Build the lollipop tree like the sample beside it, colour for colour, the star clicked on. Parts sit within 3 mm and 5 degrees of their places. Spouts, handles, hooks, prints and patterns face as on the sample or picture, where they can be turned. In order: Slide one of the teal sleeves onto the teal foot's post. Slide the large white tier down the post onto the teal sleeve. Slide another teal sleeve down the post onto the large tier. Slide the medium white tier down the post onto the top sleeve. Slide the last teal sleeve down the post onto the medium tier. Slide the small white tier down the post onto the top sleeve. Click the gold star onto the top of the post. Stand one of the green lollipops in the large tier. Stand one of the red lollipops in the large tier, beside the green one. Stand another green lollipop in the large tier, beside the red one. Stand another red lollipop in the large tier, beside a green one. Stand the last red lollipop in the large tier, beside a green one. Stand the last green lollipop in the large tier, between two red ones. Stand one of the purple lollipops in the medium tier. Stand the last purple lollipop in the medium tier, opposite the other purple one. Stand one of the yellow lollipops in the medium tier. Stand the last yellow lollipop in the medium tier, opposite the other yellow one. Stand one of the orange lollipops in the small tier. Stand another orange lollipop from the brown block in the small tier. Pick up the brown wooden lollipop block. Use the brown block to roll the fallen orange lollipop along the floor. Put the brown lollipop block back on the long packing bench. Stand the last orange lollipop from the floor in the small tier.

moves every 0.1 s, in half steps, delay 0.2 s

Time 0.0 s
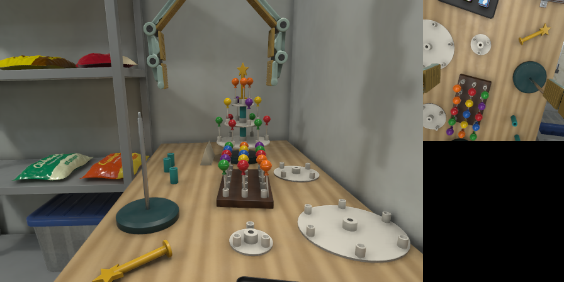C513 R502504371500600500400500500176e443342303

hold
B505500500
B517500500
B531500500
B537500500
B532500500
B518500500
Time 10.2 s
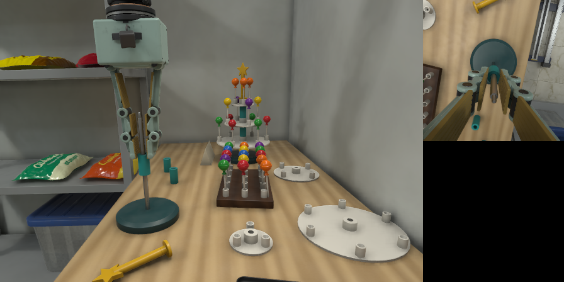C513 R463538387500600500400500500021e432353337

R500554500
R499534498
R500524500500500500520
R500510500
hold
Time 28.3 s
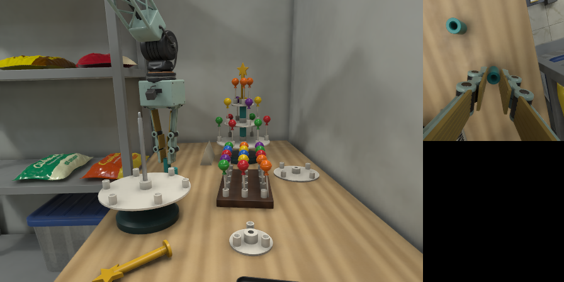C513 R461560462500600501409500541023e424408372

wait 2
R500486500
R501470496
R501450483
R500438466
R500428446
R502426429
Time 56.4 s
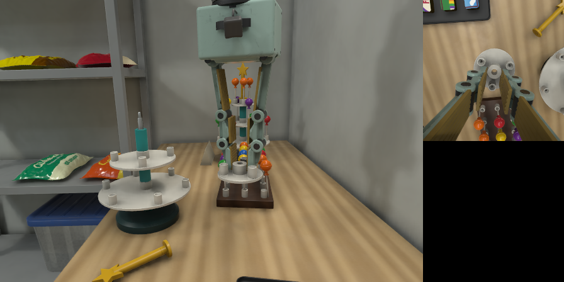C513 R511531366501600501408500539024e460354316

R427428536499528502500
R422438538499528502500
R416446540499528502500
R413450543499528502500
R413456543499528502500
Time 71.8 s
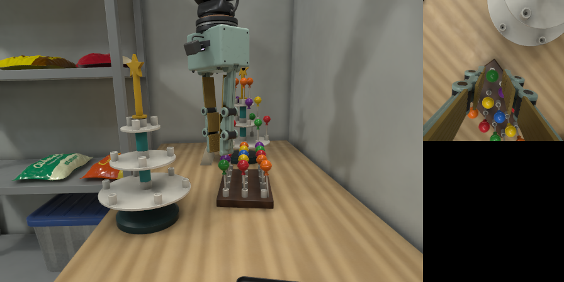C513 R503537400502600496438504578032e451369338

hold
hold
hold
R501508502
R502518501
R502528501
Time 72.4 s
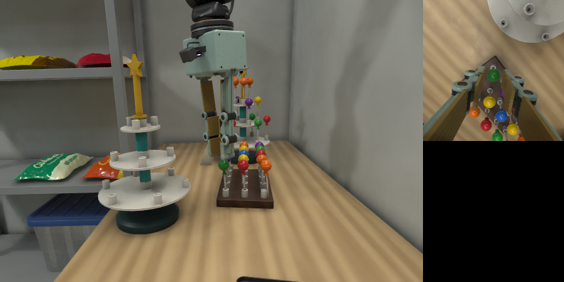C513 R504538400505600499439504579032e450368337

R502528499
R500522500
R499514498
hold
R500502500
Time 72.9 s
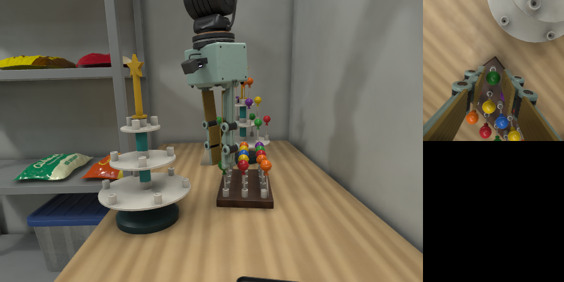C513 R504544401505600499439504579032e452372339

hold
R500500500502500499492
R500500500
R500502500
hold
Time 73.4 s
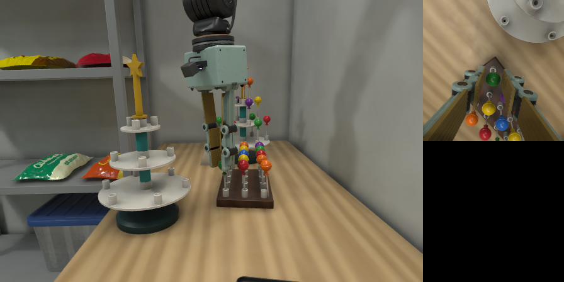C513 R504545400505600500439503579025e452372339

hold
hold
R498466501
R492430502
R466416510500506500500
R435434521501512502500
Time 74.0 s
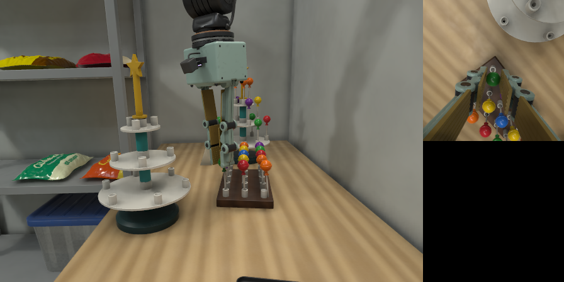C513 R503538401506600500439503579025e450367337

R411456531501514502500
R402466534501512502500
R396478535501512502500
R396482535501512504500
R394482530501512504500
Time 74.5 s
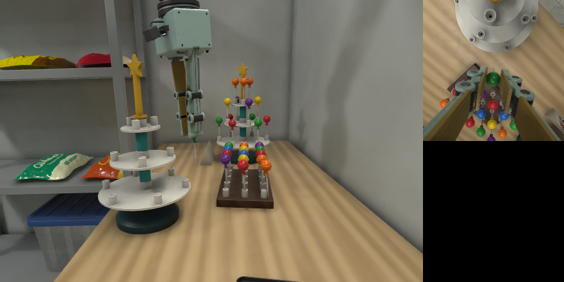C513 R481526408506600501448502585025e434355338

R394482521501514504500
R393480505503514503500
R397480485504514505500
R411482454504514505500
R426484426502516506500
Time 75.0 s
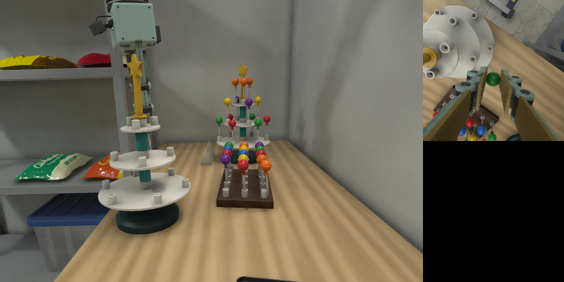C513 R453521411505600503459499591025e416346339

R445490408502514506500
R461502403502514506500
R477522417499512504500
R490536438497512505500
R500538466497508503500
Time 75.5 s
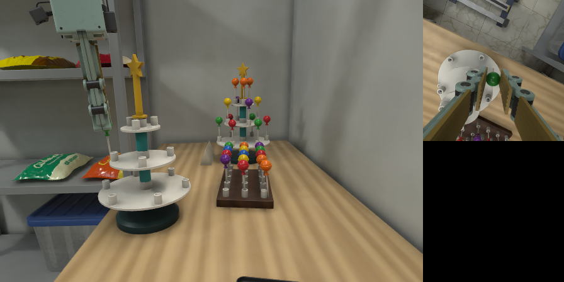C513 R439520390504600507471495596025e411334330

R504528486497504503500
R503514497
hold
R500500500500500500500
hold
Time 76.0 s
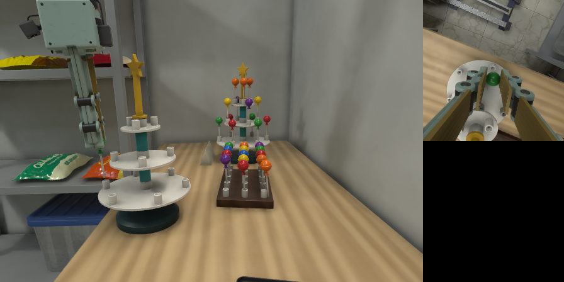C513 R439526385503600505475496597025e414337332

R500500500
hold
R500500500499500496500
R500500500500500492500
R498502501
R500506500
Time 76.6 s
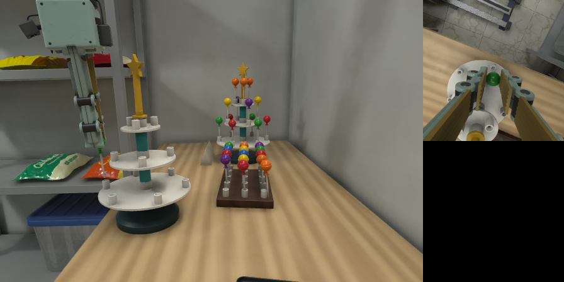C513 R439526385504600505475496597025e413337332

R502510499
R500512500
R500512500
R501514502
R500512500
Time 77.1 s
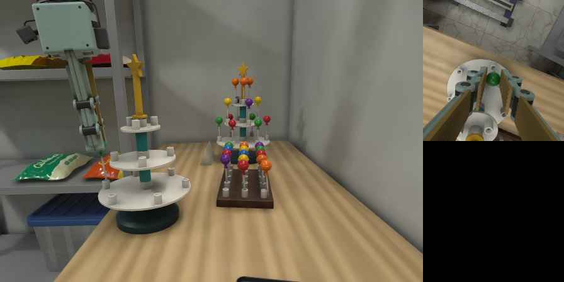C513 R439528385506600505475496597025e412338333

R500512500
R500512500
R500510500500500500507
R500506500
hold
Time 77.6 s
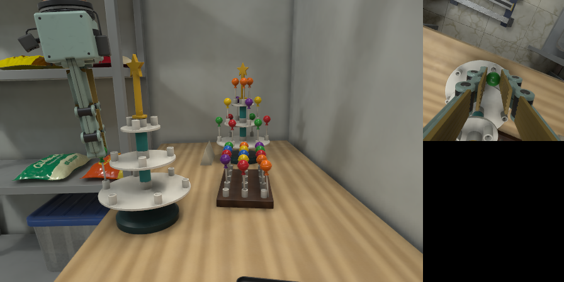C513 R439532386506600505475496597025e413341336

hold
hold
hold
R499480498
R498458501
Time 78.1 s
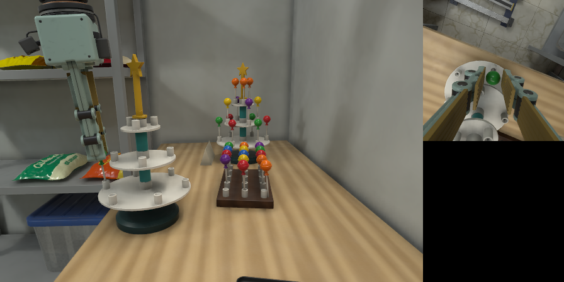C513 R439532386506600505475496597032e413341336

R503430510498494501500
R510422526496488499500
R527436555496484499500
R544462583496482501500
R558494595496482501500
